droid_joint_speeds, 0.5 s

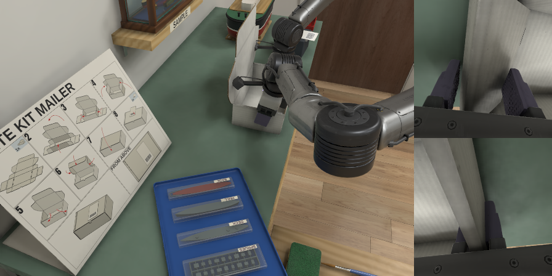R joints 100 -3 -119 77 106 -62 59, 531 91 827, 4 2 -100, 27 -96 0, 9. L joints 86 68 -96 121 75 -70 71, 467 316 851, 24 -9 -97, 26 -95 15, 56. Torso joints 384. Base. Camera 158 1059 1451, 42 -62 -66, -82 -57 0

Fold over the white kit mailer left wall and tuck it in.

[0.01, 0.00, 0.01, 0.00, 0.01, -0.01, 0.00, 0.92, 0.09, -0.12, -0.15, -0.02, -0.08, -0.15, 0.09, 0.40, -0.007, 0.000, 0.000, 0.000]
